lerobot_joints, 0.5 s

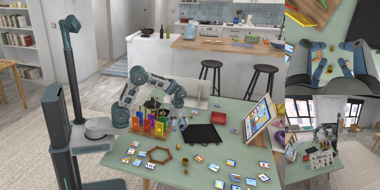R joints 14 -12 18 105 -1 57 40, 595 -53 949, 0 0 -100, 75 -66 0, 55, tips 0 -37 157, 37 0 157, 0 37 157, -37 0 157. Torso joints 588. Base. Camera 144 -1192 1801, 17 88 -45, 98 -19 0
{"j1.pos": 14.3, "j2.pos": -12.1, "j3.pos": 18.0, "j4.pos": 105.4, "j5.pos": -0.5, "j6.pos": 56.7, "j7.pos": 39.8, "grip.pos": 34, "thumb_x.pos": 0.0, "thumb_y.pos": -37.1, "thumb_z.pos": 157.0, "index_x.pos": 36.8, "index_y.pos": 0.0, "index_z.pos": 157.0, "middle_x.pos": 0.0, "middle_y.pos": 37.0, "middle_z.pos": 157.2, "ring_x.pos": -37.0, "ring_y.pos": 0.0, "ring_z.pos": 157.2, "t1.pos": 588.0, "forward.pos": 0.0, "left.pos": 0.0, "turn_left.pos": 0.0}

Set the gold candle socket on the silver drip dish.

{"j1.pos": 23.1, "j2.pos": -7.2, "j3.pos": 25.3, "j4.pos": 102.6, "j5.pos": -0.4, "j6.pos": 51.9, "j7.pos": 29.8, "grip.pos": 34, "thumb_x.pos": 0.0, "thumb_y.pos": -37.1, "thumb_z.pos": 156.9, "index_x.pos": 37.0, "index_y.pos": 0.0, "index_z.pos": 157.0, "middle_x.pos": 0.0, "middle_y.pos": 37.1, "middle_z.pos": 157.1, "ring_x.pos": -37.6, "ring_y.pos": 0.0, "ring_z.pos": 157.0, "t1.pos": 588.0, "forward.pos": 0.0, "left.pos": 0.0, "turn_left.pos": 0.0}
